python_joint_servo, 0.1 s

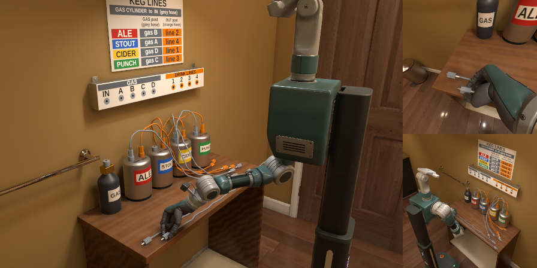R joints 14 11 -58 94 -2 -52 88, 433 164 15, -2 62 -79, 98 -15 -14, 6, tips 15 32 124, 16 61 125, 6 44 74, -10 40 65, -21 39 59. Torso joints 786. Base. Camera -152 961 727, 46 -83 -32, -87 -49 1
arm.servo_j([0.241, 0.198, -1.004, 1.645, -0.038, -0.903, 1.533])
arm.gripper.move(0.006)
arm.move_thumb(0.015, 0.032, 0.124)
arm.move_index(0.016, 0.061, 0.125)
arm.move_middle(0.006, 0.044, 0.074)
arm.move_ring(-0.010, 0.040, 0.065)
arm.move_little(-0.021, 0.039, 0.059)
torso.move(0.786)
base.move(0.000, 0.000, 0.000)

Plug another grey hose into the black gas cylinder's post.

arm.servo_j([0.240, 0.196, -1.007, 1.637, -0.033, -0.905, 1.532])
arm.gripper.move(0.000)
arm.move_thumb(0.021, 0.072, 0.103)
arm.move_index(0.023, 0.025, 0.104)
arm.move_middle(0.006, 0.044, 0.071)
arm.move_ring(-0.010, 0.040, 0.063)
arm.move_little(-0.021, 0.039, 0.056)
